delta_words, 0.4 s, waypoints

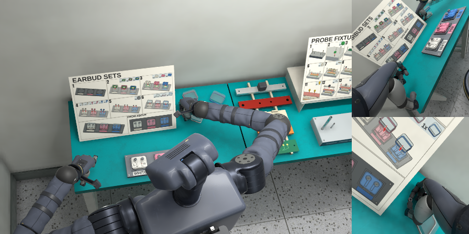R 157 1664 1001, -8 100 -3, -32 0 95, 3, tips 17 33 106, 18 57 107, 7 44 71, -10 41 64, -21 39 57. L -218 1582 666, 0 100 0, -33 0 -94, 32, tips 16 -14 108, 16 -79 109, 6 -43 74, -10 -40 66, -21 -39 60. Base. Camera 1659, 6 86 51, 100 -7 0

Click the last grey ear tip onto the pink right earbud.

R right 6 up 20 near 8 tipaway 1 ccw 1 tipright 3 close 1t500500499i500499500m500500500r500500500l500500500 L close 1t500500500i500500500m500500500r500500500l500500500 B500500500
